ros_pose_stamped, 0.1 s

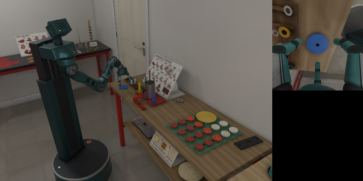R 205 479 48, 0 0 -100, -79 -62 0, 102, tips 0 -59 152, 51 30 153, -51 30 153. Base. Camera 1282 -978 906, -48 74 -46, 85 52 -5
pose: {position: {x: 0.2046, y: 0.4791, z: 0.0477}, orientation: {x: -0.899, y: 0.438, z: 0.002, w: 0.001}}
gripper: {position: 0.1015}
thumb: {thumb_x: 0.0000, thumb_y: -0.0588, thumb_z: 0.1524}
index: {index_x: 0.0512, index_y: 0.0295, index_z: 0.1528}
middle: {middle_x: -0.0513, middle_y: 0.0296, middle_z: 0.1525}
base: {forward: 0.0000, left: 0.0000, turn_left: 0.000}

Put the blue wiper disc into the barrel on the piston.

pose: {position: {x: 0.2057, y: 0.4796, z: 0.0307}, orientation: {x: -0.899, y: 0.439, z: 0.002, w: 0.001}}
gripper: {position: 0.1024}
thumb: {thumb_x: 0.0000, thumb_y: -0.0590, thumb_z: 0.1524}
index: {index_x: 0.0515, index_y: 0.0297, index_z: 0.1528}
middle: {middle_x: -0.0520, middle_y: 0.0302, middle_z: 0.1524}
